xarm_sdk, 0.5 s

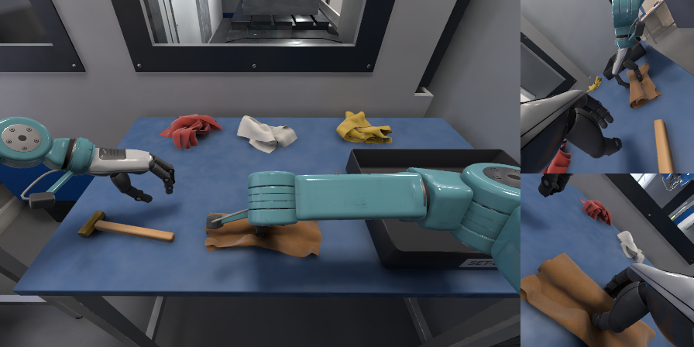R 519 -1 15, 0 0 -100, 100 0 0, 29, tips 15 21 125, 21 65 125, 4 65 125. L 548 218 78, 11 -23 -97, -41 88 -25, 30, tips 15 -24 124, 21 -69 126, 4 -69 126. Base. Head 0 43. Camera 199 0 457, 73 0 -68, 0 -100 0
right.set_servo_cartesian([518.6, -1.5, 14.9, -180.0, -0.1, 89.8])
right.set_gripper_position(261)
right.move_thumb(14.8, 20.7, 124.7)
right.move_index(21.3, 65.1, 125.5)
right.move_middle(4.5, 65.3, 125.5)
left.set_servo_cartesian([548.2, 218.0, 77.6, -165.3, -0.1, -155.1])
left.set_gripper_position(267)
left.move_thumb(14.8, -24.2, 124.2)
left.move_index(20.9, -69.3, 125.5)
left.move_middle(3.9, -69.4, 125.5)
base.move(0.0, 0.0, 0.0)
head.move(-0.1, 42.9)

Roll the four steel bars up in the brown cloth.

right.set_servo_cartesian([518.8, -1.5, 15.3, -180.0, -0.2, 89.8])
right.set_gripper_position(129)
right.move_thumb(17.8, 55.7, 113.7)
right.move_index(20.2, 43.0, 117.5)
right.move_middle(4.6, 53.8, 121.4)
left.set_gripper_position(265)
left.move_thumb(14.9, -24.1, 124.2)
left.move_index(20.9, -69.4, 125.5)
left.move_middle(4.0, -69.8, 125.5)
base.move(0.1, -0.2, 0.0)
head.move(-0.2, 42.9)
